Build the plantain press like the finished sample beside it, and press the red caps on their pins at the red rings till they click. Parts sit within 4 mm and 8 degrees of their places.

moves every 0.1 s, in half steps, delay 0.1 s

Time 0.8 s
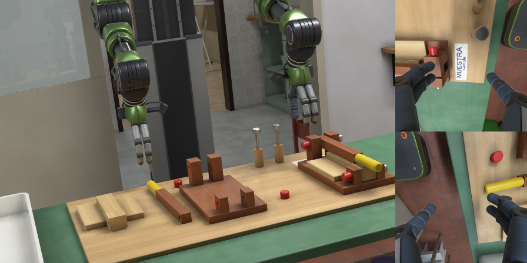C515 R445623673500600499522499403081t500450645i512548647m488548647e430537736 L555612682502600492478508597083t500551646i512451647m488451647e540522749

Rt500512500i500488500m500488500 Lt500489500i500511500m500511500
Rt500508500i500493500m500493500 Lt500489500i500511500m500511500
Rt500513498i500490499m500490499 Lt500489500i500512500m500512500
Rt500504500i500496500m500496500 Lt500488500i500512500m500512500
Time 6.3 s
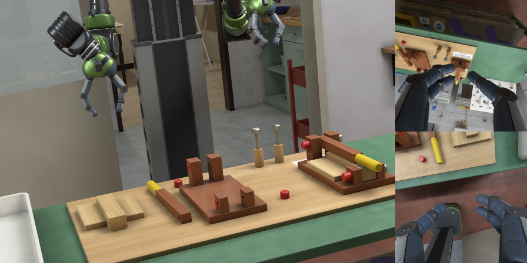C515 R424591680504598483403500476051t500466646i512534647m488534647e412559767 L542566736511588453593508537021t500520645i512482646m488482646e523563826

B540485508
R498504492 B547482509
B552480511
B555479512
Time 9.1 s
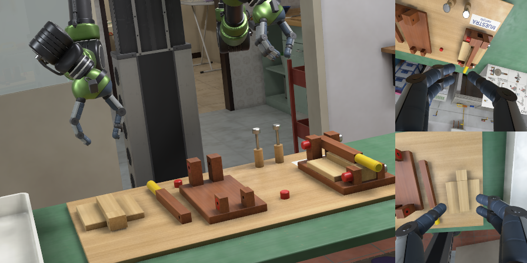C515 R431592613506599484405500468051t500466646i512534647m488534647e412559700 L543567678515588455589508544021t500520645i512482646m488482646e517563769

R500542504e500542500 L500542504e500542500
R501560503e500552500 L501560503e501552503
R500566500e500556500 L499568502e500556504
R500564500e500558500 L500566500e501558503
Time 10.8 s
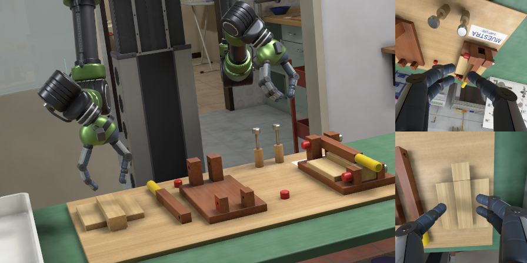C515 R431619613506599484405500468051t500466646i512534647m488534647e412587700 L543594678515588455589508544021t500520645i512482646m488482646e517591768

R497522501
R495536501
R493546500 L501500503
R495552501
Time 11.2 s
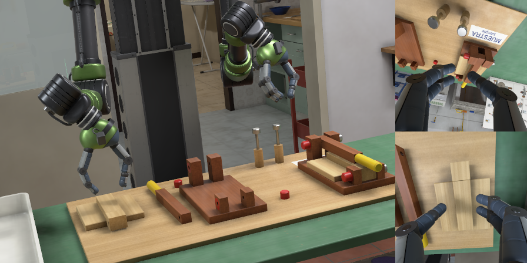C515 R430623613506599484405500468051t500466646i512534647m488534647e411587701 L543594678515588455589508544021t500520645i512482646m488482646e517591768

R497552501498498499500
R499546502
R499538502
R499526502
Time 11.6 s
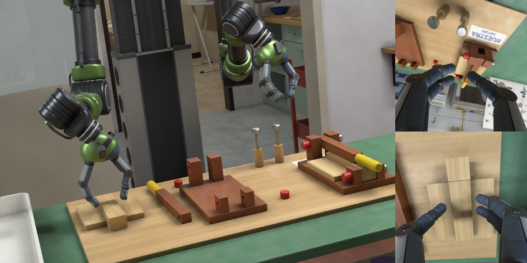C515 R430631613506598484406500467051t500466646i512534647m488534647e411587702 L543594678515588455589508544021t500520645i512482646m488482646e517591769

R499518502
R501510503
hold
R501502503
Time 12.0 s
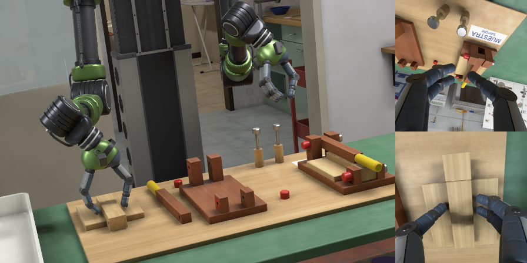C515 R430634613506598484406500467051t500466646i512534647m488534647e411587702 L543594678515588455589508544021t500520645i512482646m488482646e517591769

hold
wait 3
R499498502499502502500t500504500i500496500m500496500
Rt500505500i500495500m500495500
Rt500505500i500495500
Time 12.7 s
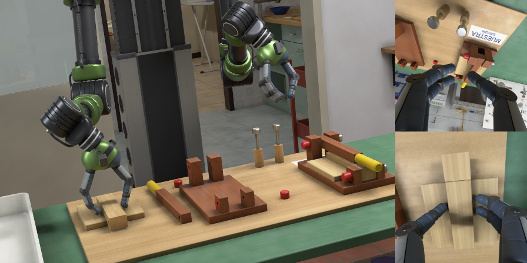C515 R429634613505598483405500468045t500468646i512531647m488531646e411587703 L543594678515588455589508544021t500520645i512482646m488482646e517591769

R500498500500500500500t500505500i500495500m500495500
Rt500502500i500495500m500495500
Rt500499500i500495500m500495500
Rt500499500i500498500m500495500
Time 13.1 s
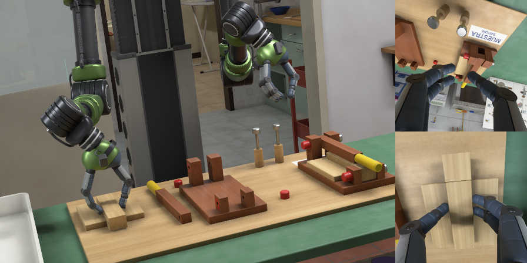C515 R429634613505598483405500468038t500471646i512526647m488526647e411587702 L543594678515588455589508544021t500520645i512482646m488482646e517591769

Rt500507498i500497499m500497499
Rt500517495i500491497m500492497
Rt500525491i500484494m500486495
Rt500524491i500482494m500483495
Ri500481494
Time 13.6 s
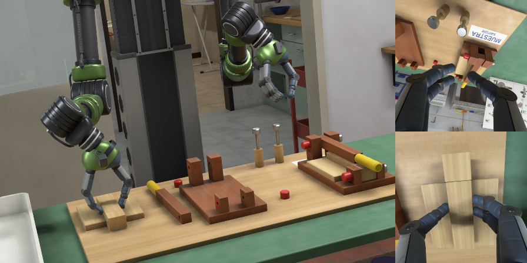C515 R430634613505598483405499468034t500474644i512525646m488525646e411587702 L543594678515588455589508544021t500520645i512482646m488482646e517591769

R501494503
R501478503
R503456502501500498500t500522492
R520430503
R543414503502500497500
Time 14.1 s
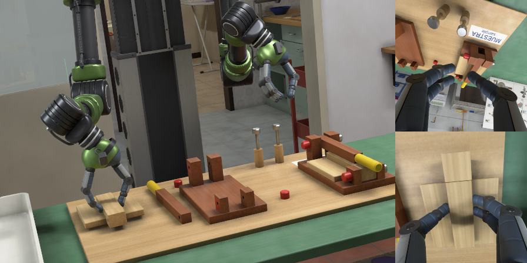C515 R430631613506598484405500468034t500474644i512525646m488525646e412587702 L543594678515588455589508544021t500520645i512482646m488482646e517591769

R575410504502500497500
R601418503503502495500
R618432502
R630444502505502496500
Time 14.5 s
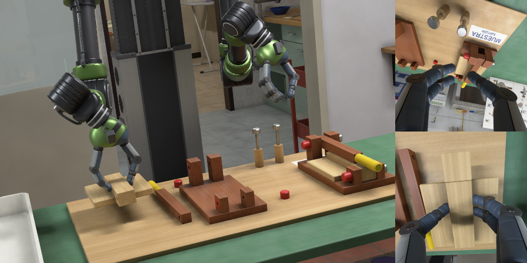C515 R441618613507599485405502468034t500474644i512525646m488525646e415586698 L543594678515588455589508544021t500520645i512482646m488482646e517591769

R636456503m500482494
R639466503503500495500
R640478505504500493500
R641486504
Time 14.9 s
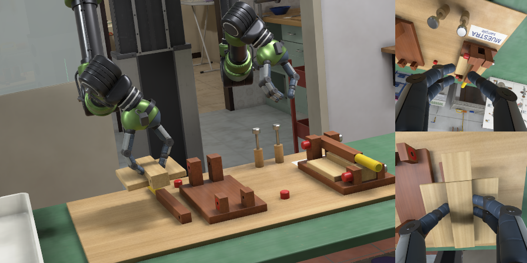C515 R462612613509599487405504469034t500474644i512525646m488525646e421584694 L543594678515588455589508544021t500520645i512482646m488482646e517591769

R641496504504502493500
R639504503
R629518504503502495500
R613528503501502494500
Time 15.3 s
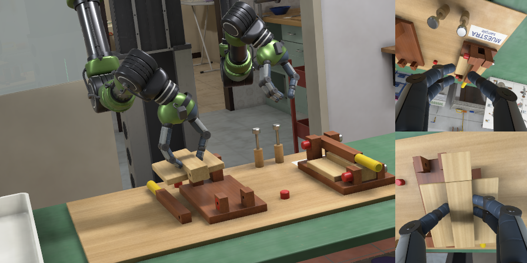C515 R484612613511599488405507470034t500474644i512525646m488525646e429581690 L543594678515588455589508544021t500520645i512482646m488482646e517591769

R575536504
R540536503500500496500
R514526504
hold
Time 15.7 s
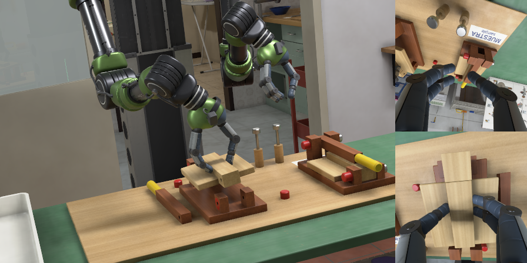C515 R496618613513599489405509470034t500474644i512525646m488525646e433580689 L543595678515588455589508544021t500520645i512482646m488482646e517591769

R499504502
hold
hold
hold
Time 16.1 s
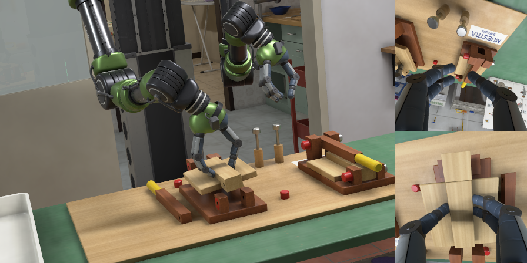C515 R497619613514598489405510470034t500474644i512525646m488525646e432580689 L543594678515588455589508544021t500520645i512482646m488482646e517591769

hold
R497498501503498499500
R497500501504498500500
R498504499
R500504500
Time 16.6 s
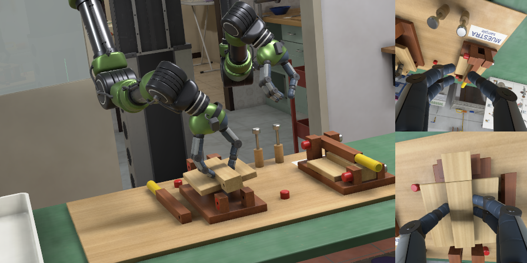C515 R496620613514599491405510469034t500474644i512525646m488525646e433580689 L543594678515588455589508544021t500520645i512482646m488482646e517591769

R499504502
R496504502
R495504501
R495504501
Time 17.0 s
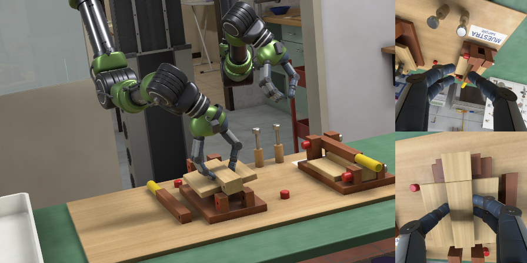C515 R496621613514599491405510469034t500474644i512525646m488525646e433580689 L543594678515588455589508544021t500520645i512482646m488482646e517591769

R499502502498500503500
R501504503498500508500
R505506503497500512500
R505508503496500514500
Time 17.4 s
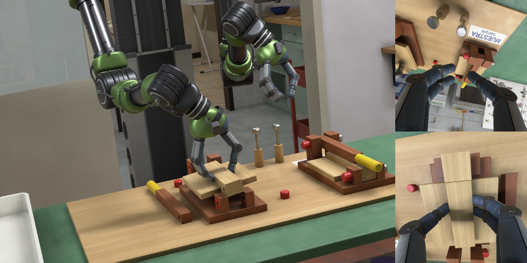C515 R496622613511599490405507469034t500474644i512525646m488525646e433579689 L543594679515588455589508544021t500520645i512482646m488482646e517591769

R505510503495500516500
R504510505494500513500
R504510505497500510500t500521493m500481493
R501512503
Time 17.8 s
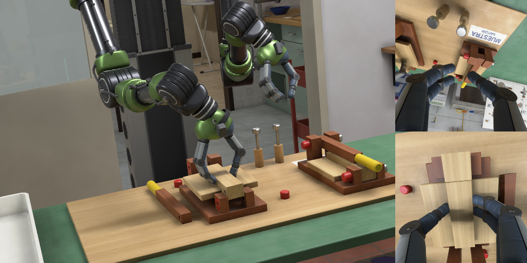C515 R497624613503599488405499469034t500474644i512525646m488525646e435579689 L543595678515588455589508544021t500520645i512482646m488482646e517591769

R501512503
R499512502
R499512502
R499512502
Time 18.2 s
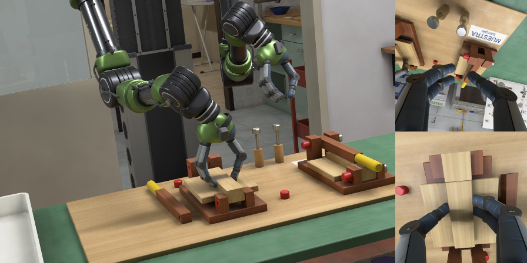C515 R497626613502599487405498469034t500474644i512525646m488525646e435579689 L543594678515588455589508544021t500520645i512482646m488482646e517591769

R498514503
R498512503
R498512503
R499510502
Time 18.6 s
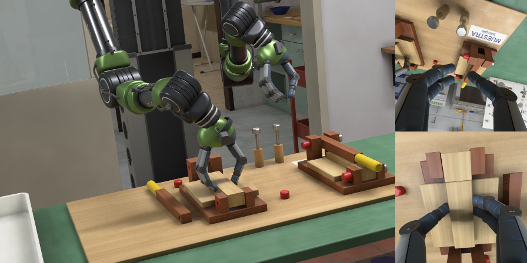C515 R497629613502599488405498469034t500474644i512525646m488525646e435579689 L543594678515588455589508544021t500520645i512482646m488482646e517591769

R499508502
hold
hold
hold
R499496502
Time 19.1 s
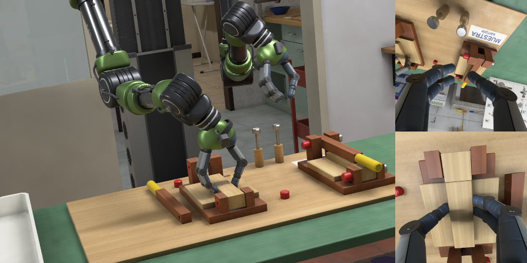C515 R497630613502599487405498469034t500474644i512525646m488525646e435579689 L543595678515588455589508544021t500520645i512482646m488482646e517591769

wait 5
R499498502t500511497i500490497m500490497
Rt500501500i500499500m500499500
Rt500499500i500501500m500501500
Rt500498500i500503500m500503500
R499500502t500497500i500504500m500504500
Rt500495500i500506500m500506500
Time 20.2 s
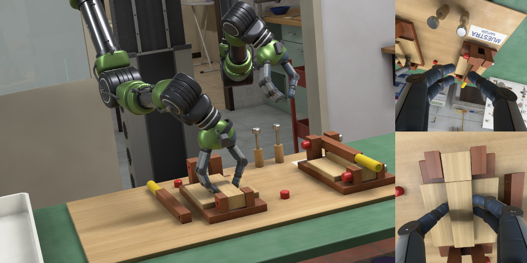C515 R497629613502599488405498469040t500471645i512528646m488528646e435579689 L543594679515588455589508544021t500520645i512482646m488482646e517591769

Rt500495500
hold
hold
hold
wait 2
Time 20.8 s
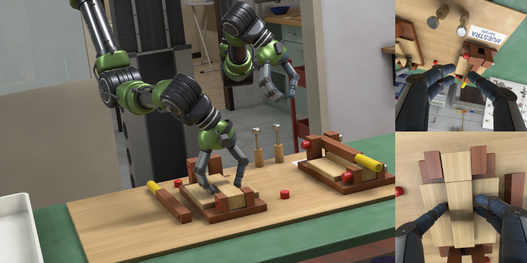C515 R497630613502599488405498469050t500466645i512533646m488533646e435579689 L543594679515588455589508544021t500520645i512482646m488482646e517591769

R499488502
R499470502
R486454508502498501500
R462442519506498501500
R435446533511498505500t500504501i500495500m500495500
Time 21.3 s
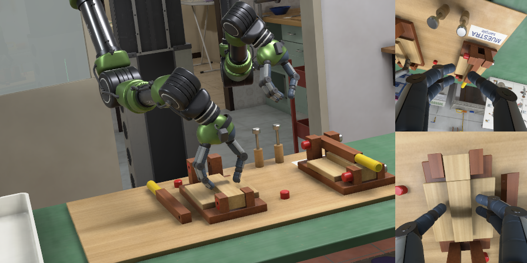C515 R496624614502599488405498468050t500466645i512533646m488533646e435579689 L543595678515588455589508544021t500520645i512482646m488482646e517591769

R410458544514496504500
R394470550516496505500t500504500m500495500
R387480555518496504500t500505500i500495500m500495500
R386482557517496506500t500503500i500499500m500499500
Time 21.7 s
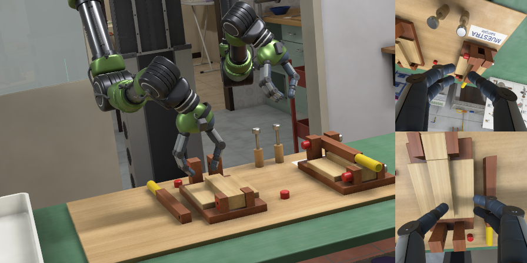C515 R481619621500600496406499466040t500471645i512527646m488527646e428583694 L543594679515588455589508544021t500520645i512482646m488482646e517591769

R386484557517496506500t500510498i500493499m500493499
R395496553517496506500t500503499i500498499m500497499
R412514545516496505500t500511497i500491498m500490498
R437530530t500498501i500501501m500501501
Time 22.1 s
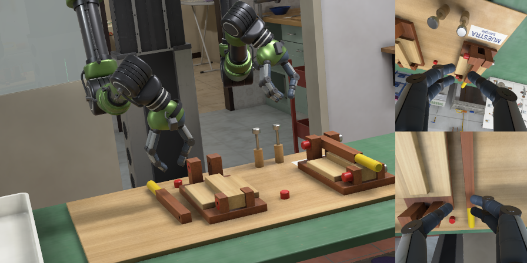C515 R464618629498600505407500464027t500478644i512522645m488522645e422586699 L543594679515588455589508544021t500520645i512482646m488482646e517591769

R465538519508498502500m500503501
R485534510t500494502
hold
hold
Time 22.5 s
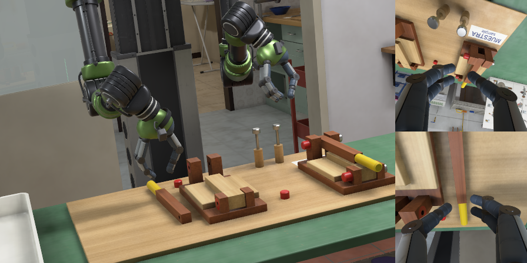C515 R460623631497600508407500464032t500475645i512524647m488524646e420586701 L543594678515588455589508544021t500520645i512482646m488482646e517591769

R499502502
hold
hold
R499510502
R500522500
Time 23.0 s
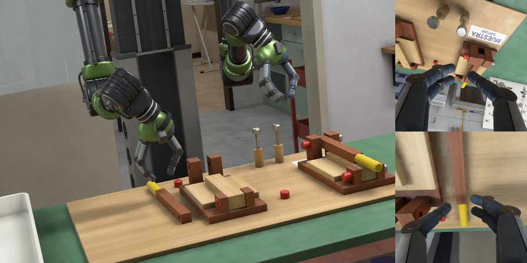C515 R460624631497600508407500464033t500474646i512524647m488524646e420587701 L543594679515588455589508544021t500520645i512482646m488482646e517591769

R500536500
R500546500
R500550500
R499550502497500501500
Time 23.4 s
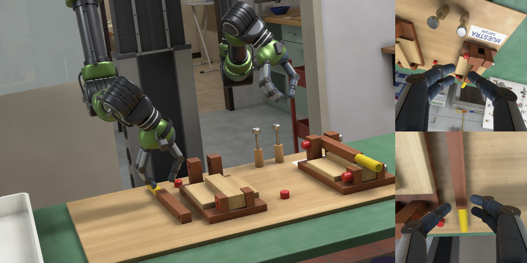C515 R460630631497600509407500464033t500474646i512524647m488524646e420587702 L543594678515588455589508544021t500520645i512482646m488482646e517591769

R499544502
R501536503
R501526503
R501518503500500500500
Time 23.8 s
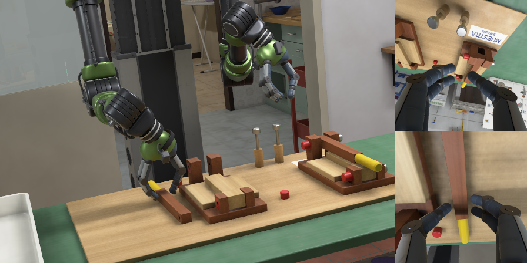C515 R460637631496600508407499464033t500474646i512524647m488524646e420587703 L543594679515588455589508544021t500520645i512482646m488482646e517591769

R499510502
R499506502
hold
hold
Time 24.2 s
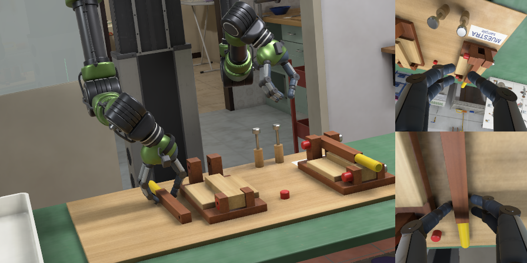C515 R460638631496600508407500464033t500474646i512524647m488524646e420587703 L543594678515588455589508544021t500520645i512482646m488482646e517591769

hold
Rt500504500i500496500m500496500
Rt500505500i500495500
Rt500505500i500495500m500495500
Rt500505500i500495500m500495500
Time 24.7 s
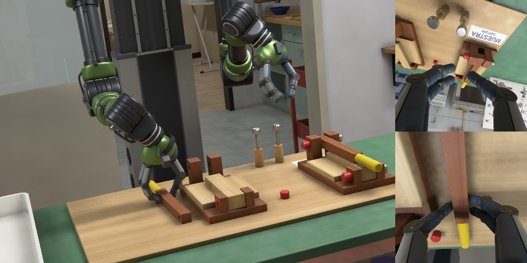C515 R460638631496600508407500464025t500479646i512520647m488521646e420587703 L543594678515588455589508544021t500520645i512482646m488482646e517591769

Rt500505500i500495500m500496500
Rt500501500i500498500m500495500
Rt500508497i500494498m500494498
Rt500517493i500487495m500488496
Rt500524488i500482492m500483493
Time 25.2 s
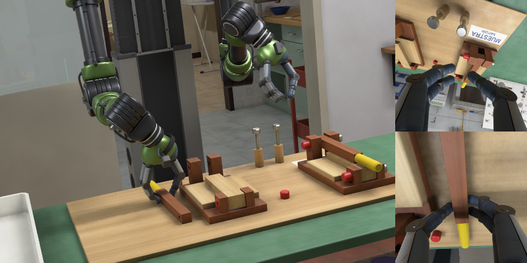C515 R460638631496600508407500464020t500481646i512518647m488518647e420587703 L543594679515588455589508544021t500520645i512482646m488482646e517591769

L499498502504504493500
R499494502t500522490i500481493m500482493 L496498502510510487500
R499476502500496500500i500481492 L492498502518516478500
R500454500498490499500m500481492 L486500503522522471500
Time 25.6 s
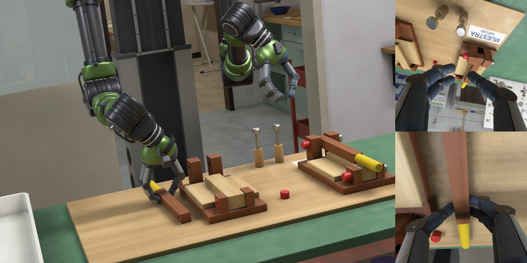C515 R460638631496600508407499464018t500483644i512518647m488518647e420587703 L543594679517589457591503542021t500520645i512482646m488482646e517591768

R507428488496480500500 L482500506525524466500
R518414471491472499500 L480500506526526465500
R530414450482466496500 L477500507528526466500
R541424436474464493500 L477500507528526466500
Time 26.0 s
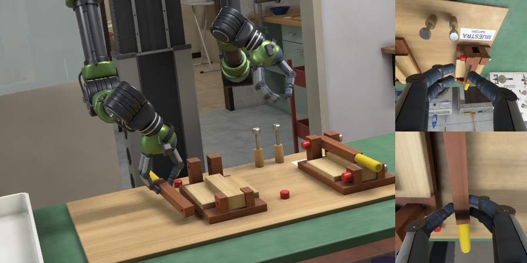C515 R461628629496600505411499454018t500483644i512518647m488518646e422585698 L541595679528590466594482529021t500520645i512482646m488482646e517591767

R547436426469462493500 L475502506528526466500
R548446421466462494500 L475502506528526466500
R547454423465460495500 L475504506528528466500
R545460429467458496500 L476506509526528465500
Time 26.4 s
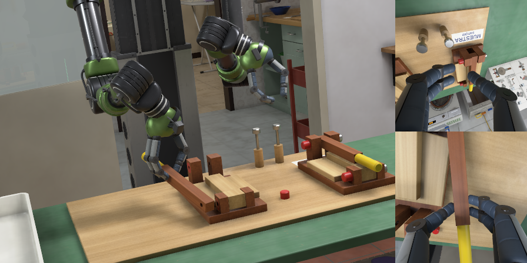C515 R468618616500599488422493438018t500483644i512518647m488518646e426582690 L537595680540588475592461511021t500520645i512482646m488482646e518591767

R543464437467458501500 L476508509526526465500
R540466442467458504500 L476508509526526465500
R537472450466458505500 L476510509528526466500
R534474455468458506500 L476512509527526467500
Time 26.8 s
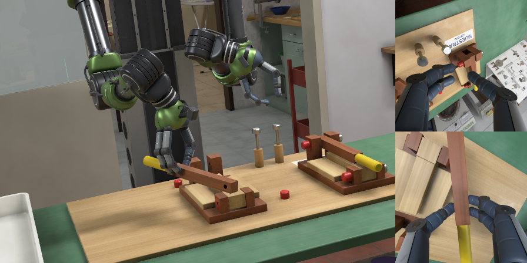C515 R475613606505596472438480424018t500483644i512518647m488518646e430578685 L534596681554582481583444492021t500520645i512482646m488482646e519591769

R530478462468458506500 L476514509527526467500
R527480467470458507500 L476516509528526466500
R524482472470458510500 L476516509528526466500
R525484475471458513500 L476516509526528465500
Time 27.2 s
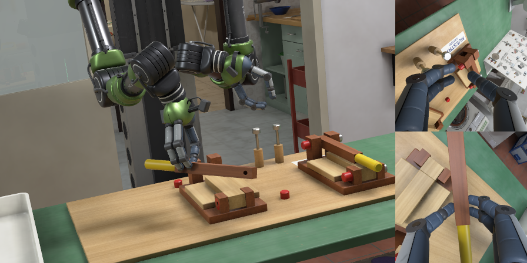C515 R480610599509590458457465417018t500483644i512518647m488518646e433577683 L531598682566574485569433471021t500520645i512482646m488482646e521591770

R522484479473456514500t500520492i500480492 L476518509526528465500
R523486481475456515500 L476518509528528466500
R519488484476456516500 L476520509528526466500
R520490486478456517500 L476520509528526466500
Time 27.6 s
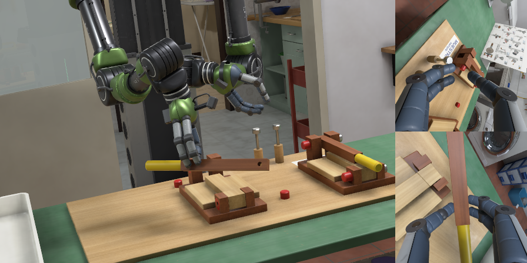C515 R484607595514584448481450415018t500483645i512518647m488517646e435576683 L527601683577562484549427452021t500520645i512482646m488482646e523590772

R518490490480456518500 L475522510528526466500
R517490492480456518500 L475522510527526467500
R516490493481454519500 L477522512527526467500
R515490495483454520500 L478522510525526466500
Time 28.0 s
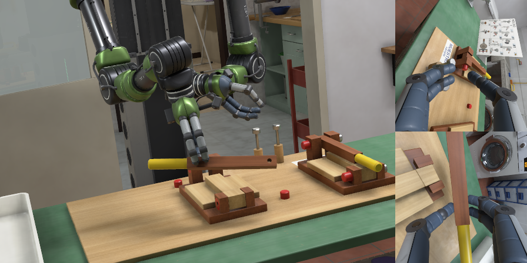C515 R487606593520579442506440420018t500482645i512518647m488517646e437576683 L524604684585550481528429436021t500520645i512482646m488482646e526590774

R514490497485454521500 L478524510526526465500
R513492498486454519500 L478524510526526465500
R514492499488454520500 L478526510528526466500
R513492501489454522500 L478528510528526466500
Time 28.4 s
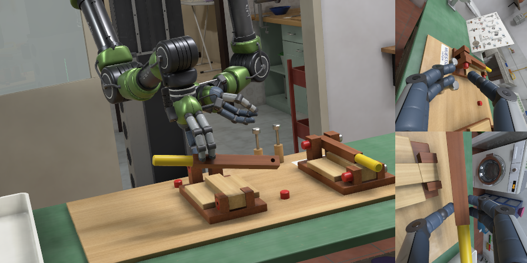C515 R489605592526577442532436430018t500482645i512518647m488517646e439575683 L520607685590536475505436423021t500520645i512482646m488482646e529589775

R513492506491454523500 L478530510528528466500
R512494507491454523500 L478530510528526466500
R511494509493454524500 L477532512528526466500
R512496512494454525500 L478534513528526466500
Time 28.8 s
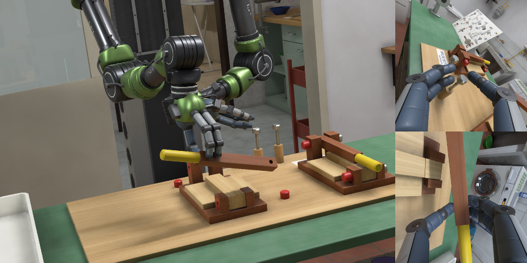C515 R492604592531577445555438444018t500482645i512518647m488517646e440574683 L517612686591523467482450415021t500520645i512482646m488482646e532589776

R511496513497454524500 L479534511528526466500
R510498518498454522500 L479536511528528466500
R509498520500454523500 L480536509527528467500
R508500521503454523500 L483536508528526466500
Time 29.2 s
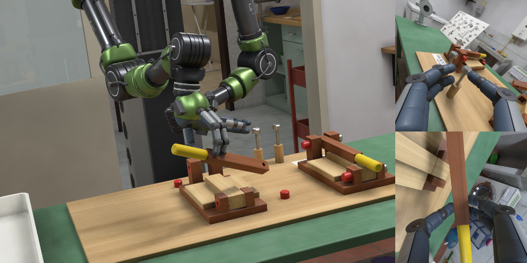C515 R494604594534581452575446462018t500482645i512518647m488517646e442574684 L514617688589512457462468413021t500520645i512482646m488482646e536588777

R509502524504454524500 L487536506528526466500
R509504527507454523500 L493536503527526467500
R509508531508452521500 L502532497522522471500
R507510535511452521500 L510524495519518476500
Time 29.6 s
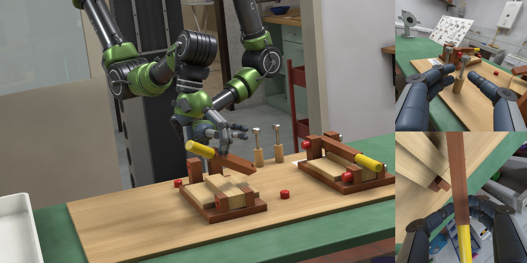C515 R495605598534586462588457481018t500482645i512518647m488517646e444573683 L512623688584503445446490416021t500520645i512482646m488482646e539587778

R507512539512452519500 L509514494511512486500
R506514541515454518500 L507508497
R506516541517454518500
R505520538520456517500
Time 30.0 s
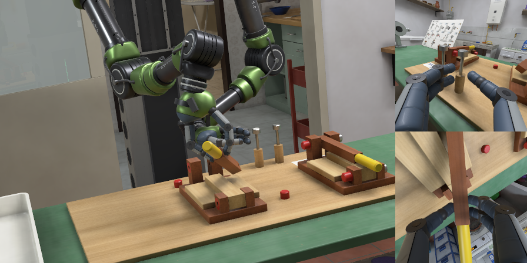C515 R497607604533592477594467503018t500482645i512518647m488517646e445573684 L513625687580500440440499420021t500520645i512482646m488482646e541586780

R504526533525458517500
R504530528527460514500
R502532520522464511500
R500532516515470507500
